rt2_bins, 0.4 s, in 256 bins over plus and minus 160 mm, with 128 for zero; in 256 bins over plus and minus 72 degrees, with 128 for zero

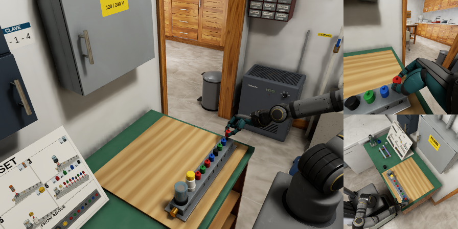R 398 -180 914, 44 54 -72, 76 -65 -3, 8, tips 13 24 104, 13 52 105, 6 37 53. Base. Camera 113 639 1579, 47 -68 -57, -83 -55 -2

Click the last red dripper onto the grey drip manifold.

0 128 128 125 128 128 128 255 128 128 128 128 128 128 128 128 128 128 128 128
